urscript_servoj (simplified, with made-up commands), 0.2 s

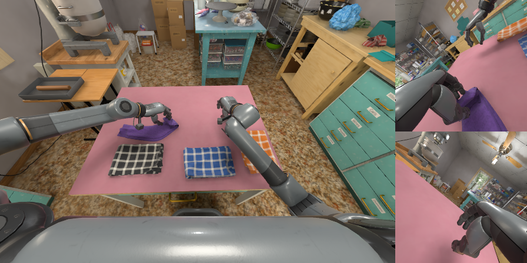R joints 11 26 -29 114 0 -57 36, 602 -123 203, 35 10 -93, 92 15 36, 36, tips 17 21 123, 26 72 125, 6 73 125, -15 73 121. L joints 52 77 -77 98 -60 17 136, 564 169 178, 14 -16 -98, -67 71 -21, 30, tips 17 -24 123, 26 -70 124, 6 -70 125, -15 -71 121. Torso joints 632. Base. Head 0 54. Camera 123 0 693, 58 0 -81, 0 -100 0
right: servoj([0.1870, 0.4534, -0.5084, 1.9966, -0.0049, -1.0020, 0.6316])
right: rq_move(161)
right: set_thumb([0.017, 0.021, 0.123])
right: set_index([0.026, 0.072, 0.125])
right: set_middle([0.006, 0.073, 0.125])
right: set_ring([-0.015, 0.073, 0.121])
left: servoj([0.9095, 1.3511, -1.3499, 1.7128, -1.0516, 0.2948, 2.3809])
left: rq_move(175)
left: set_thumb([0.017, -0.024, 0.123])
left: set_index([0.026, -0.070, 0.124])
left: set_middle([0.006, -0.070, 0.125])
left: set_ring([-0.015, -0.071, 0.121])
set_torso([0.632])
set_base([0.000, 0.000, 0.0000])
set_head([-0.0009, 0.9485])

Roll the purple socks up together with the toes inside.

right: servoj([0.1858, 0.4533, -0.5087, 1.9946, -0.0049, -0.9986, 0.6316])
right: rq_move(160)
right: set_index([0.026, 0.073, 0.124])
left: servoj([1.0689, 1.3047, -1.4423, 1.6605, -1.2131, 0.4057, 2.6133])
left: rq_move(169)
left: set_thumb([0.017, -0.023, 0.124])
left: set_index([0.025, -0.070, 0.124])
left: set_middle([0.006, -0.071, 0.125])
left: set_ring([-0.014, -0.071, 0.121])
set_torso([0.633])
set_base([0.000, 0.000, 0.0002])
set_head([-0.0009, 0.9456])
